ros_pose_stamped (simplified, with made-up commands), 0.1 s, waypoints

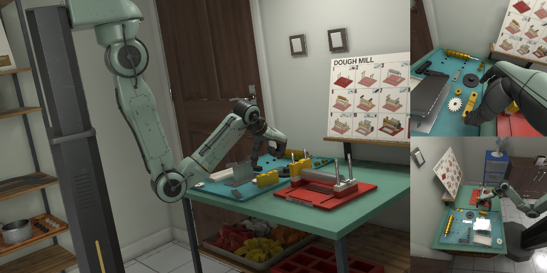R 539 104 866, -5 37 -93, 99 11 -1, 65, tips 19 -1 149, 19 114 150, 8 52 89, -13 49 79. Base. Camera -165 -1314 1300, 31 93 -20, 92 -35 -16
pose: {position: {x: 0.5388, y: 0.1036, z: 0.8663}, orientation: {x: -0.655, y: -0.731, z: -0.124, w: 0.143}}
gripper: {position: 0.0655}
thumb: {thumb_x: 0.0192, thumb_y: -0.0015, thumb_z: 0.1488}
index: {index_x: 0.0189, index_y: 0.1140, index_z: 0.1498}
middle: {middle_x: 0.0083, middle_y: 0.0521, middle_z: 0.0890}
ring: {ring_x: -0.0134, ring_y: 0.0486, ring_z: 0.0794}
base: {forward: 0.0000, left: 0.0000, turn_left: 0.000}

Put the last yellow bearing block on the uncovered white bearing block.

pose: {position: {x: 0.5326, y: 0.1107, z: 0.8468}, orientation: {x: -0.659, y: -0.728, z: -0.124, w: 0.143}}
gripper: {position: 0.0665}
thumb: {thumb_x: 0.0190, thumb_y: -0.0014, thumb_z: 0.1488}
index: {index_x: 0.0188, index_y: 0.1134, index_z: 0.1498}
middle: {middle_x: 0.0083, middle_y: 0.0521, middle_z: 0.0886}
ring: {ring_x: -0.0134, ring_y: 0.0486, ring_z: 0.0795}
base: {forward: 0.0006, left: 0.0000, turn_left: 0.000}
